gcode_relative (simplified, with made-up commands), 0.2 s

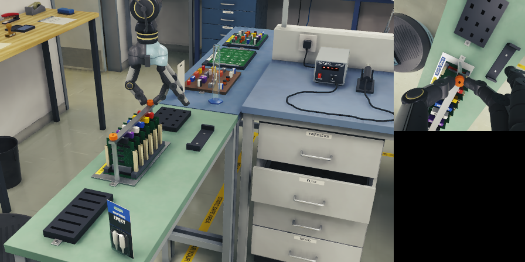R 598 -189 899, -1 0 -100, 95 -31 -1, 15, tips 0 -20 175, 30 97 176, 0 18 177, -30 107 171. Camera 258 -1472 1470, 32 83 -46, 93 -36 0

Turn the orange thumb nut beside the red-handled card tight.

G91 G1 X0.6 Y0.0 Z-0.4 A0.0 B-0.2 C-22.1 S0.2
